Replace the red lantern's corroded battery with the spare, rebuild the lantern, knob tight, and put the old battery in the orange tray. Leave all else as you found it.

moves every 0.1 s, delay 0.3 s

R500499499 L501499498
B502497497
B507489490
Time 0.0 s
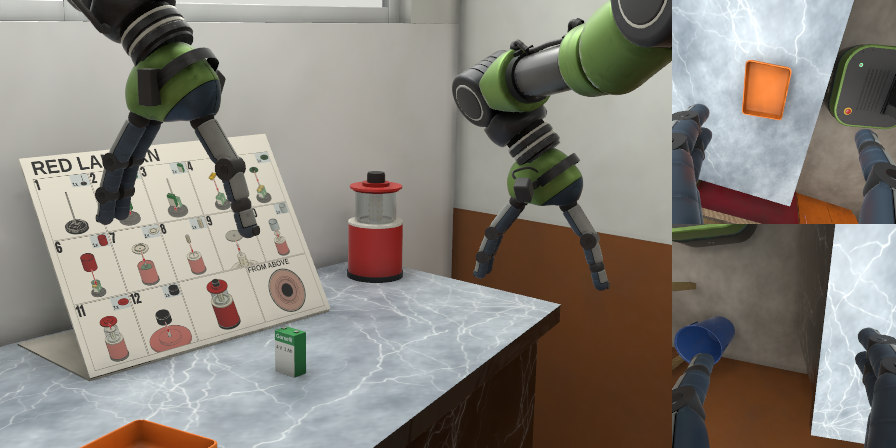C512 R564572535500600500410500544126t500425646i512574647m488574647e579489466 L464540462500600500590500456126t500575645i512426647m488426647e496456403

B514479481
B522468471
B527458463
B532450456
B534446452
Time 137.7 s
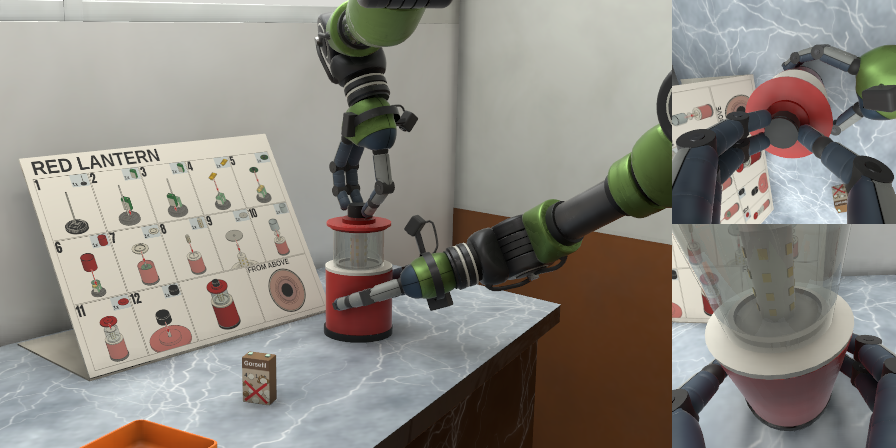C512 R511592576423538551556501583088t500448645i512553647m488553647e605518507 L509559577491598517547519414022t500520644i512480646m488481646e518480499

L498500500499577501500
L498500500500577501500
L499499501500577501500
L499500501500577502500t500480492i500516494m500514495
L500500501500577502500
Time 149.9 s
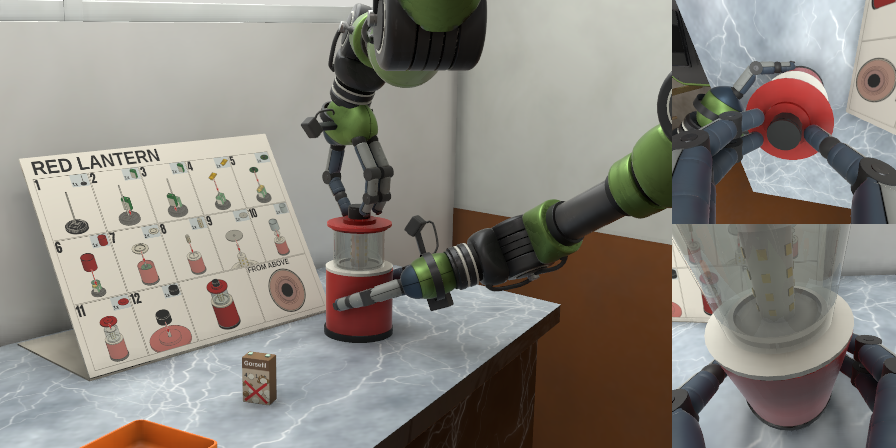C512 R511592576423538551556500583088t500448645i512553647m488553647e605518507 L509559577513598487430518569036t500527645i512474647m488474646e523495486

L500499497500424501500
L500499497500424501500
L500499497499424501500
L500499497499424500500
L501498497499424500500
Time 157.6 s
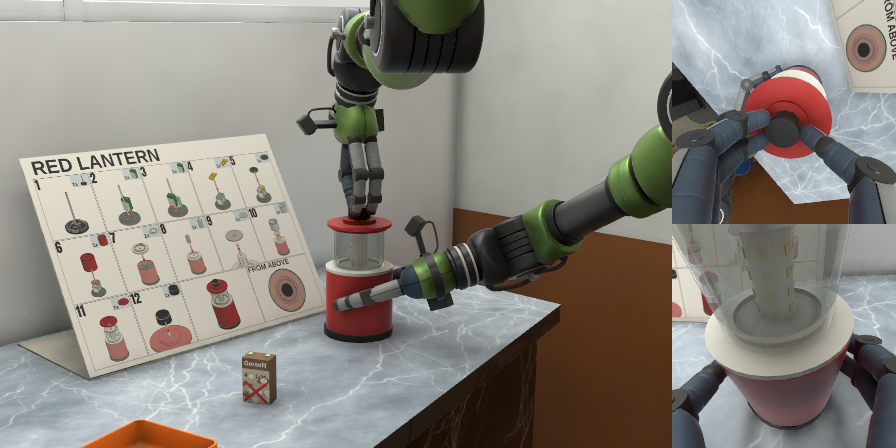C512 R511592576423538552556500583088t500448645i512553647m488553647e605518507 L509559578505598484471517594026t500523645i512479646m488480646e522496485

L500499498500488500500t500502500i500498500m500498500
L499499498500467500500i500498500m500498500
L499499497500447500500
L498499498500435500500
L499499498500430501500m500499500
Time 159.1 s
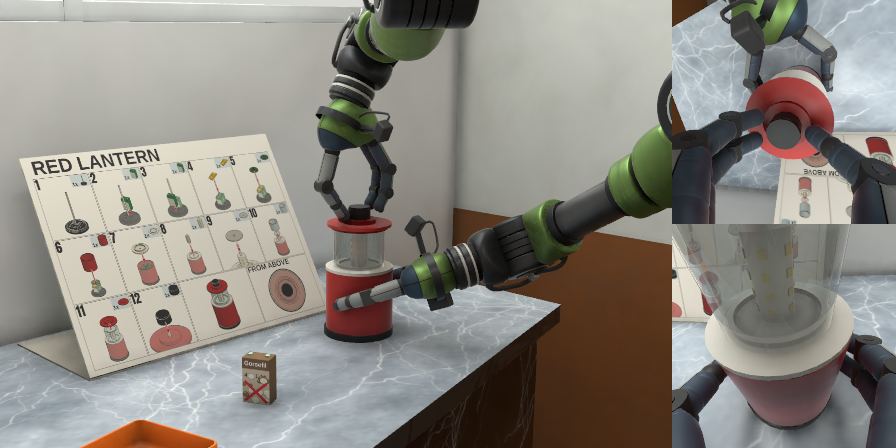C512 R511592576423538551556500583088t500448645i512553647m488553647e605518507 L509559577515598511418518445038t500528646i512474647m488474646e523485496

L500498497499462500500
hold
hold
hold
hold
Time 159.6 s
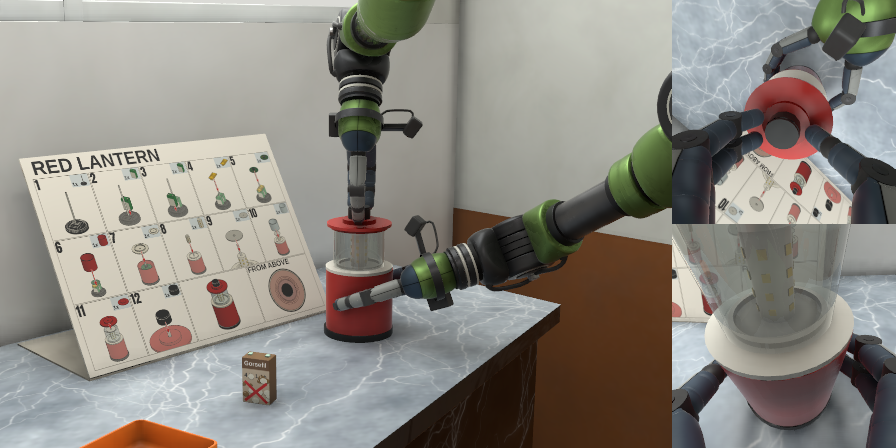C512 R511592576423538551556500583088t500448645i512553647m488553647e605518507 L509559576501599517494517402038t500528646i512474647m488474646e520478501

Lt500495500i500504500m500503500
Lt500494500i500505500m500504500
Lt500494500i500505500m500504500
Lt500495500i500505500m500504500
Lt500499500i500504500m500504501
Li500501500m500504501
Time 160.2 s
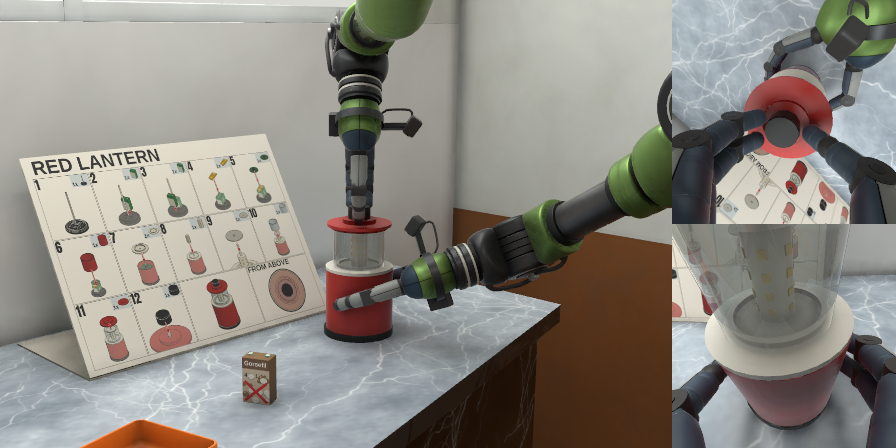C512 R511592576423538551556500583088t500448645i512553647m488553647e605518507 L509559577500599517496517402032t500524646i512476647m488476646e520477502

Lt500488496i500508497m500506498
Lt500478491i500515495m500512495
L500500498500503500500t500481493i500512496m500510496
L500499499501522500500t500485494i500511496m500508497
L499499500501544500500t500486495
R500500499500500500500 L499499500501561500500t500484494m500509497
L498499500500569500500t500482493i500513496m500510497
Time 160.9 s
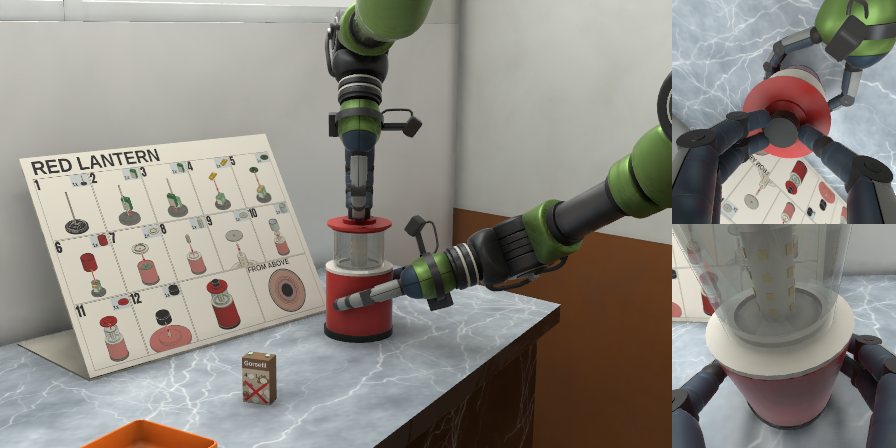C512 R511592576423538551556500583088t500448645i512553647m488553647e605518507 L509559576500599517496517402024t500521645i512480647m488480646e520477502

L499499501500572500500t500480492i500514495m500511496
L499499500500573501500i500515495
L500499500501573501500
L501500500501573501500m500511496
L501500500501573501500
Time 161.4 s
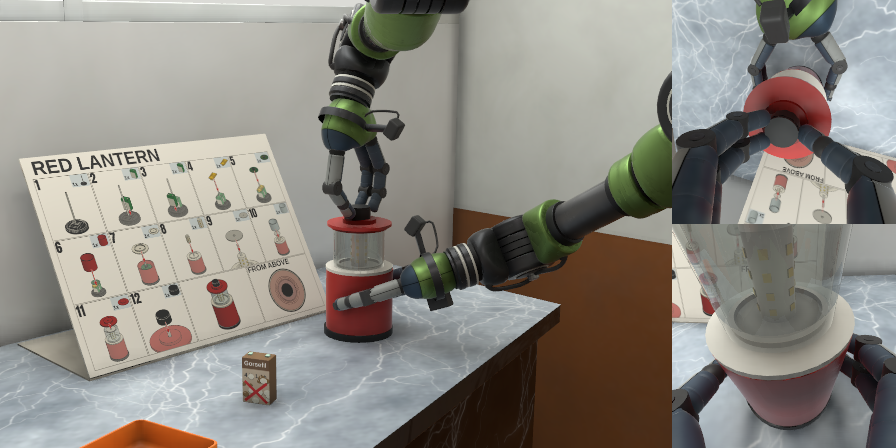C512 R511592576424538552556500583088t500448645i512553647m488553646e605518507 L508559577513598512430518431024t500521645i512480646m488481646e522482498

L501500500501573501500
L501500500501573501500
L501500500501573501500
L502500500501573500500
L502500500501569500500
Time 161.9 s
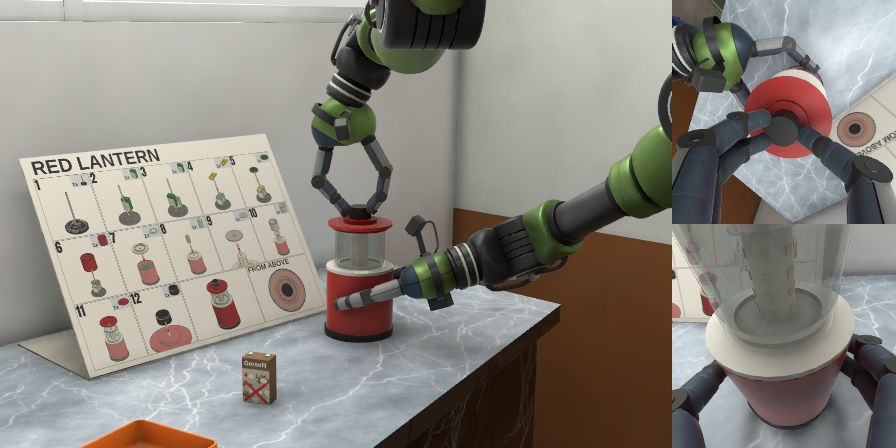C512 R511592576424538552556500583088t500448645i512553647m488553646e605518507 L509559578518598496404518522022t500519645i512480646m488482645e524491490

L502501500501550500500
L502501500502529500500i500511496m500513496
hold
hold
hold
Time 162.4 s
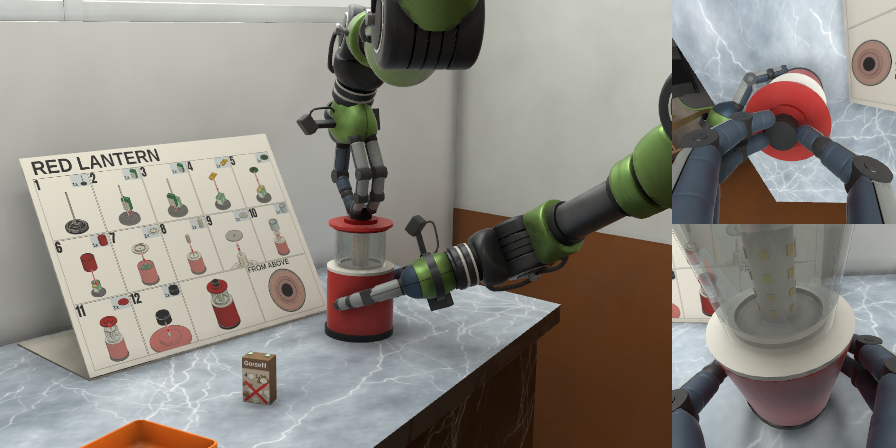C512 R511592576424538552557501582088t500448645i512553646m488553646e605518507 L508559578506598483461518590021t500519645i512483645m488479646e522495485

hold
Lt500491497i500506498m500507498
Lt500501500i500501500m500501500
Lt500502500i500499500m500499500
Lt500503500i500498500m500497500
Lt500503500i500497500m500496500
Lt500503500i500496500m500496500
Lm500498500
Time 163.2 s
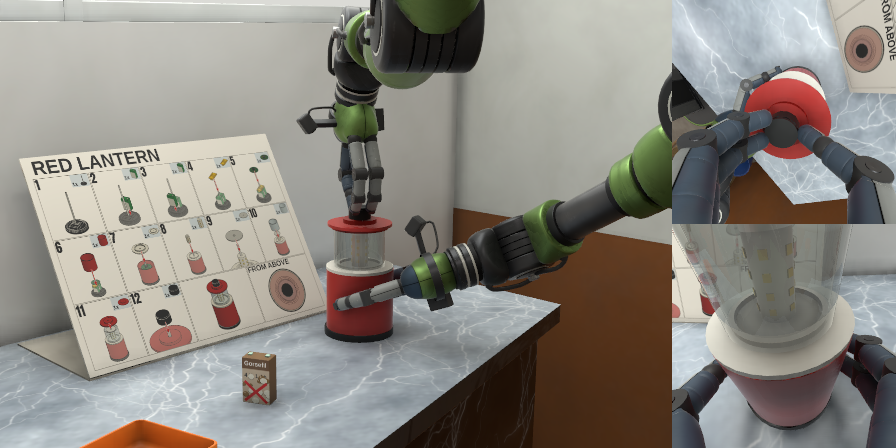C512 R511592576424538552557500582088t500448645i512553646m488553646e605518507 L509559578505599484471517594025t500521645i512481646m488479646e522496485

Lt500502500i500497500
L500499498500488500500t500502500i500497500m500499500
L499499497500468500500t500502501m500499501
L499499497500448500500t500502501
L498499498500436500500
